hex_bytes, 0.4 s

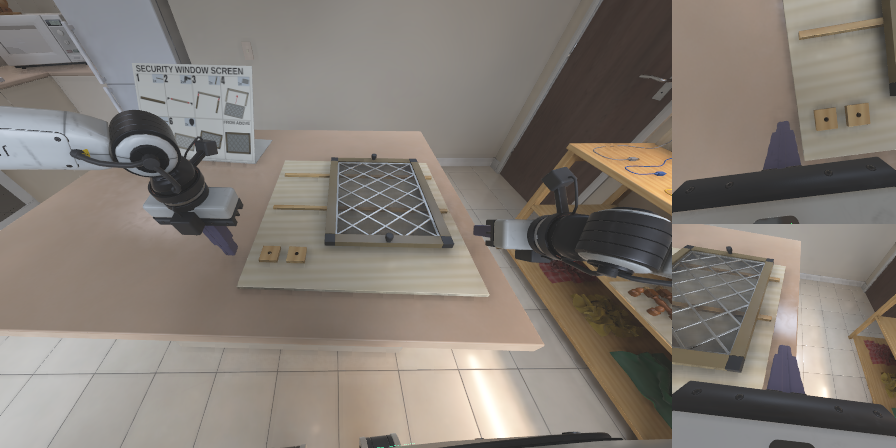R 333 375 354, 2 70 72, 100 0 -3, 0. L -228 378 305, 1 98 17, 100 0 -3, 0. Base. Head -5 45. Camera 1315, 0 71 71, 100 0 0

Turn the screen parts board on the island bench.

7807CD88E800800800FF37E283F8BD800800800FF4800800800800800
